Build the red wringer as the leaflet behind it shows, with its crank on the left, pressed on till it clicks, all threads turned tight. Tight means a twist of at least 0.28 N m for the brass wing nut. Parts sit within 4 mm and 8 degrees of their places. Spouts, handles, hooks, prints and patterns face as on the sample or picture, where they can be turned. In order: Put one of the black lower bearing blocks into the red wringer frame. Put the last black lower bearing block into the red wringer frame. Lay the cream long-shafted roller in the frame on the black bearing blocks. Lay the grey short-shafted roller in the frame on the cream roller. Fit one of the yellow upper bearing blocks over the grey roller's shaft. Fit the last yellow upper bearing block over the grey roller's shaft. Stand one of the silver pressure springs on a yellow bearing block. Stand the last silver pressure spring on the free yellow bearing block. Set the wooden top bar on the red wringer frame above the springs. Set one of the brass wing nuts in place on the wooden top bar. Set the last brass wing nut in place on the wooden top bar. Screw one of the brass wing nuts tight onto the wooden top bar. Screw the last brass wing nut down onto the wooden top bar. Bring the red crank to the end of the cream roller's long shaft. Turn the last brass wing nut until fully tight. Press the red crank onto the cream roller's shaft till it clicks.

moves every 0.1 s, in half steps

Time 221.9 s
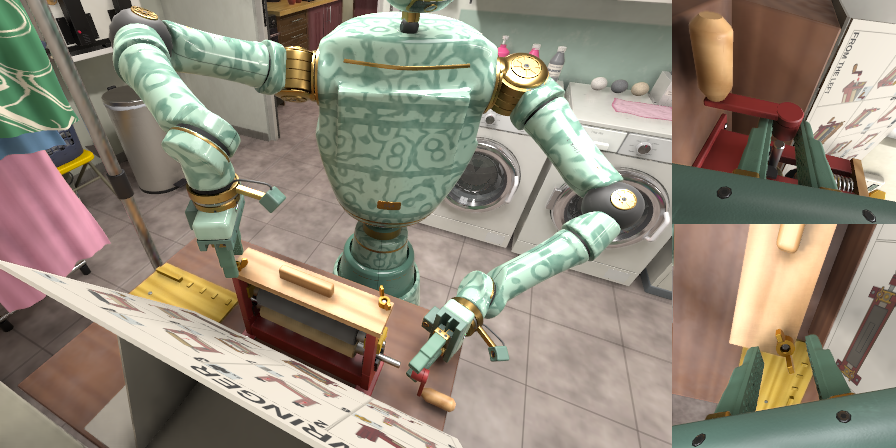C540 R460609350501600500503500400041e421539409 L532640320428505431498400495021e631600381

R481496509500492500500
R474498504500438500500
R470498500498414499500
R468498498498410499500
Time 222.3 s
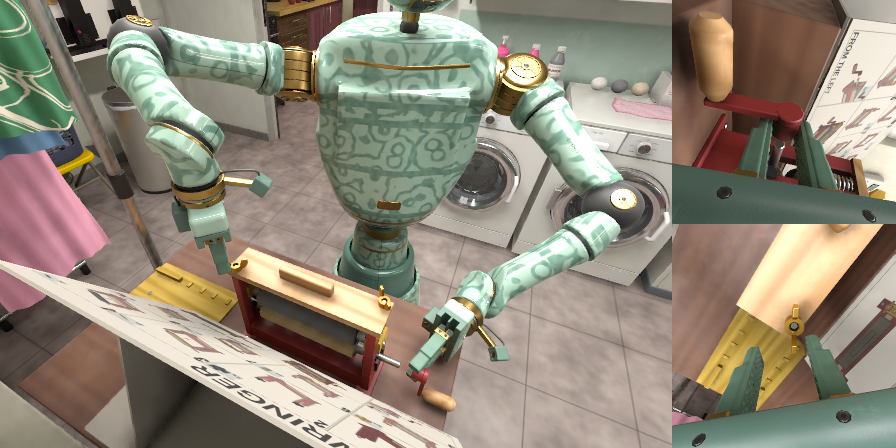C540 R454609350501600500546499411041e417542412 L532640320428505431498400495021e631600381

R472500499499412502500
R480500500499410502500
R488500502500410500500
R491500505500410500500
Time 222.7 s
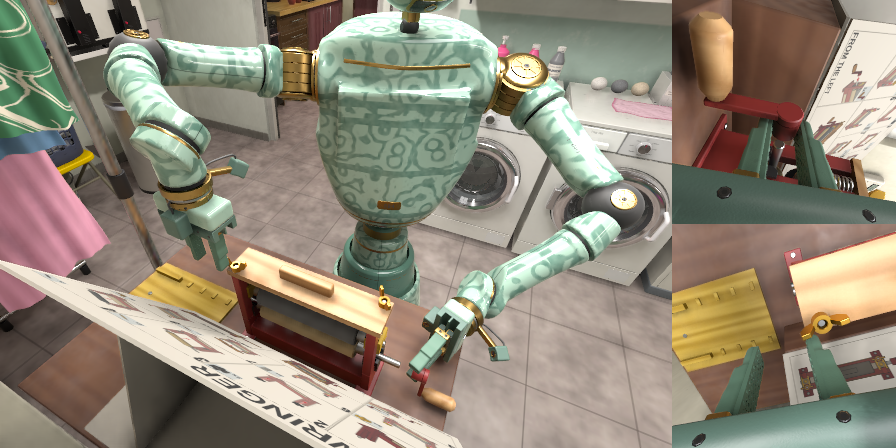C540 R450609350500600500588499453041e414548413 L533640320428505431498400495021e631600381

R495500507500410500500
R502498505500410500500
R507498503500412500500
R510500502500410500500e502508496
